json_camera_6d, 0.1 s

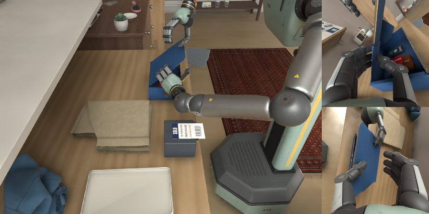R 59 -285 1121, -37 93 10, -83 -28 -49, 39, tips 0 -30 145, 23 28 147, 0 27 146, -23 28 146. L 21 -149 1115, -27 -57 77, 65 49 59, 1, tips 0 8 142, 23 -10 145, 0 -10 145, -23 -11 145. Base. Camera 721, -1 -77 -64
{"right": {"position": [0.059, -0.285, 1.121], "rotation": [0.425, 0.257, -0.868, -0.828, -0.277, -0.488], "gripper": 0.039, "thumb": [0.000, -0.030, 0.145], "index": [0.023, 0.028, 0.147], "middle": [0.000, 0.027, 0.146], "ring": [-0.023, 0.028, 0.146]}, "left": {"position": [0.021, -0.149, 1.115], "rotation": [0.713, -0.659, -0.239, 0.646, 0.487, 0.587], "gripper": 0.001, "thumb": [0.000, 0.008, 0.142], "index": [0.023, -0.010, 0.145], "middle": [0.000, -0.010, 0.145], "ring": [-0.023, -0.011, 0.145]}, "base": [0.000, 0.000, 0.000]}

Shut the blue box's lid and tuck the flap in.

{"right": {"position": [0.071, -0.268, 1.123], "rotation": [0.394, 0.298, -0.869, -0.838, -0.273, -0.473], "gripper": 0.040, "thumb": [0.000, -0.030, 0.145], "index": [0.023, 0.027, 0.147], "middle": [0.000, 0.027, 0.146], "ring": [-0.023, 0.027, 0.146]}, "left": {"position": [0.021, -0.147, 1.115], "rotation": [0.662, -0.699, -0.271, 0.701, 0.449, 0.554], "gripper": 0.000, "thumb": [0.000, -0.002, 0.137], "index": [0.023, 0.002, 0.139], "middle": [0.000, 0.001, 0.140], "ring": [-0.023, 0.002, 0.139]}, "base": [0.000, 0.000, 0.000]}
